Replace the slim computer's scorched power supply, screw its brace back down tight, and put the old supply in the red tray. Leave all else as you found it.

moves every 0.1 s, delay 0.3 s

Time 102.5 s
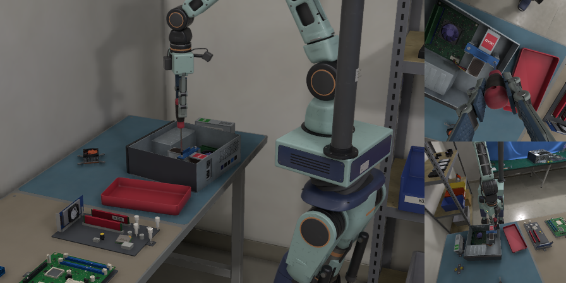C523 R477676729500600500533500406029e545558705

R500503501500447500500
R501502501500447500500
R500502501500447501500
R500502501500446501500
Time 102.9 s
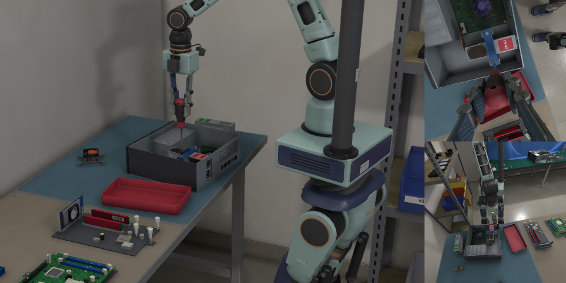C523 R477676729500600500590500457029e547558709

R500502500501451501500
R500498500
R500494500500502500500
R500493500499530500500
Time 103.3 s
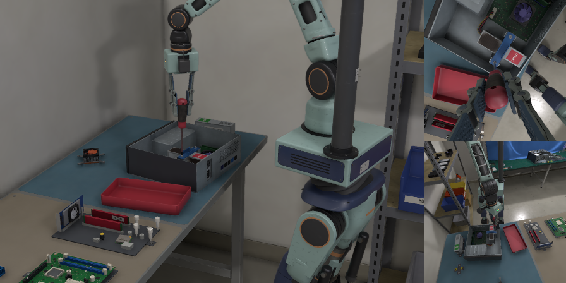C523 R477676730500600500594500534029e549559714

R500496500500548500500
R500499500500556500500
R500500499500556499500
R501499500499558499500
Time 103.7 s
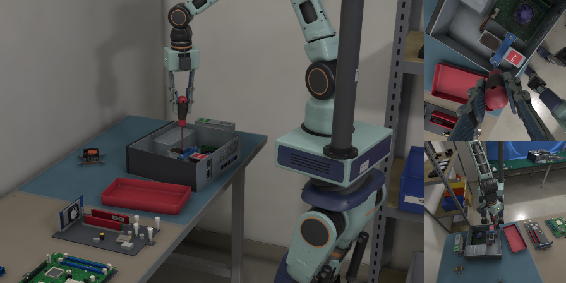C523 R477674730499600499598501518029e550559713

R501499500500556500500
R501500500500557500500
R500500499500557500500
R500500500499557500500
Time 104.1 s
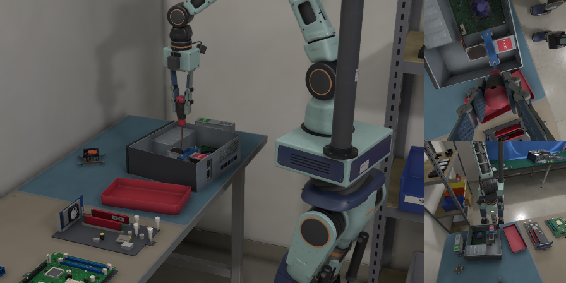C523 R477674730500600500578500438029e548557708

R500499500499557500500
R500499501500557500500
R500500500500558499500
R501500500499557500500
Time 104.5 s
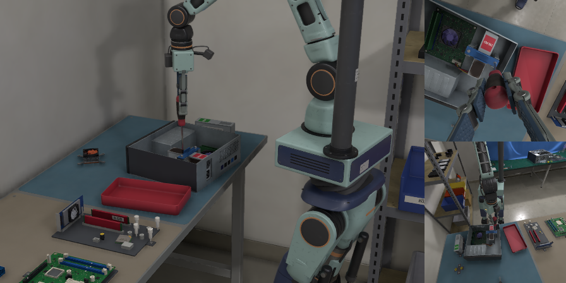C523 R478674729500600500505500400029e547557704

R501500501500557500500
R501499501500558500500
R500499500500557500500
R500500501500558500500
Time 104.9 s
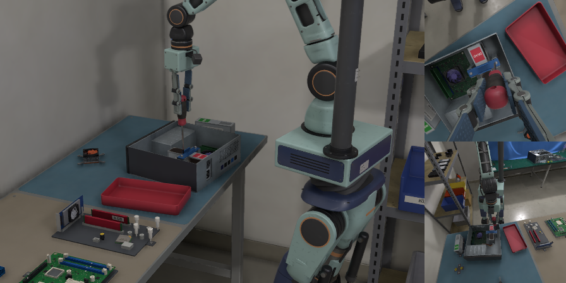C523 R478674730500600500428500431029e545556700

R501500501499558500500
R501500501499557500500
R502499501500556500500
R502499500500557500500
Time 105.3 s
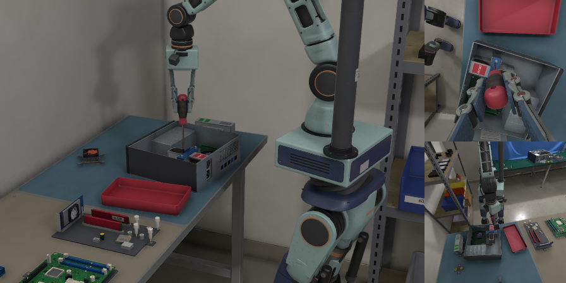C523 R478674730500600500400500510029e544556696

R501499500500553500500
R501500500500533500500
R500500501500512499500
hold
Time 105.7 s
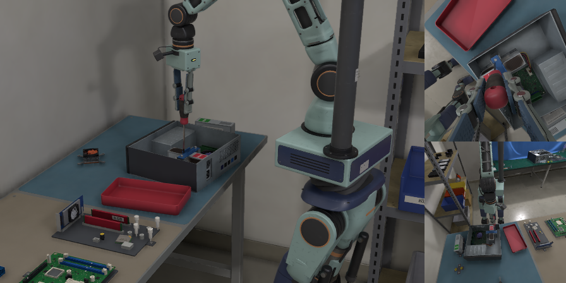C523 R478674730499600500441500581029e542556693

R500500500500500500500
hold
hold
R496502499500498500500
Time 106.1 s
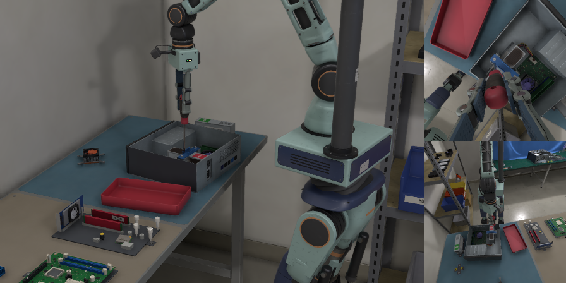C523 R478674730500600500458500591029e541557691

R493504498500497500500
R494504498500497500500
R498504499
R500505500500499500500
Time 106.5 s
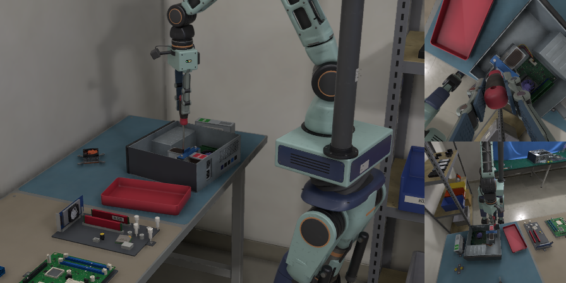C523 R478674730500600500457500590029e541557691

R500506500500496500500
R500504499500479500500
R500503499500461501500
R500503500499450500500
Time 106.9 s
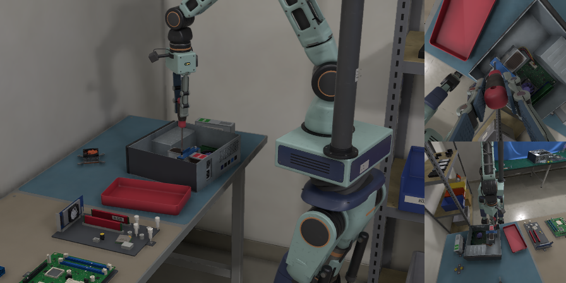C523 R477676730500600500454500589029e539558692

R500503500499447500500
R500503499499445500500
R501503499500445500500
R501503499500444500500
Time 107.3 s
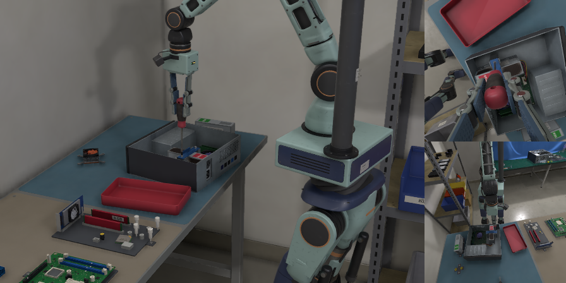C523 R476676730500600500413500549029e540558694

R501503499499445500500
R501503499499444500500
R501503499500444500500
R501503499500445499500
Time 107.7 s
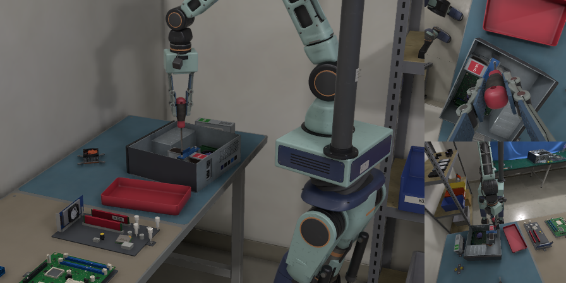C523 R477676729499600500404500471029e542557698

R501503500500445499500
R501503500500444499500
R501503500500445500500
R501503501500445500500
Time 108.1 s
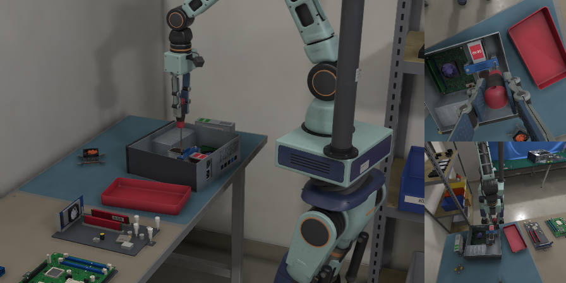C523 R477676729499600500456500410029e544557701

R501503501500445500500
R501503501500444500500
R501503501501444500500
R500502500501444500500
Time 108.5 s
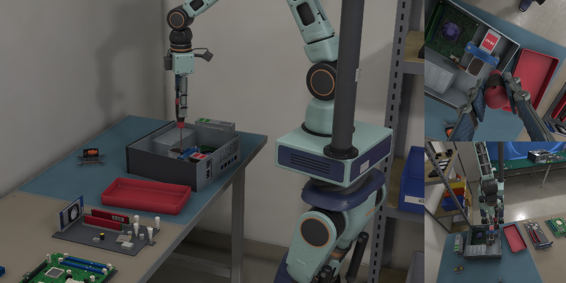C523 R477676729499600500535500406029e546558706

R500502501501444500500
R500502501500445500500
R500502501500445501500
R500502501500444501500
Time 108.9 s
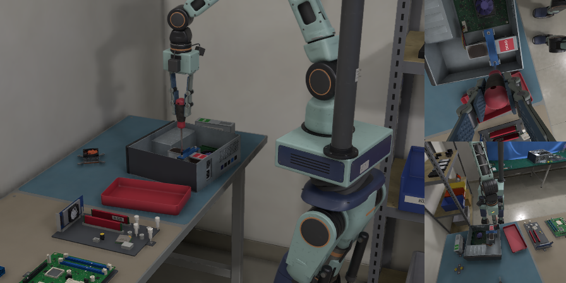C523 R477676729500600500593500462029e548558710

R499502501500444501500
R499502500500444501500
R499501500500449501500
R499497500
